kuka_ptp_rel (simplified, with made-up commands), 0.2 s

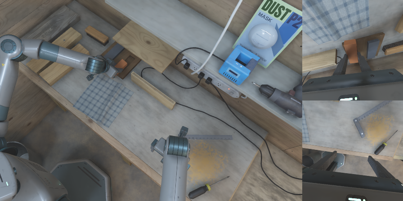R joints -16 135 27 105 133 -83 29, 496 -387 230, 0 0 -100, 0 -100 0, 128. L joints 116 26 -113 96 -102 67 69, 760 128 94, 56 4 -83, 6 99 9, 39. Torso joints 619. Base. Camera 318 -373 1193, 34 19 -92, 61 -79 6

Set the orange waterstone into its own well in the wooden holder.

R: PTP_REL {A1 0.07, A2 0.01, A3 0.01, A4 0.02, A5 0.03, A6 -0.04, A7 0.02}
L: PTP_REL {A1 -2.22, A2 -1.99, A3 -0.37, A4 -7.45, A5 0.65, A6 -1.54, A7 -3.39}
L: GRIP(29.7)
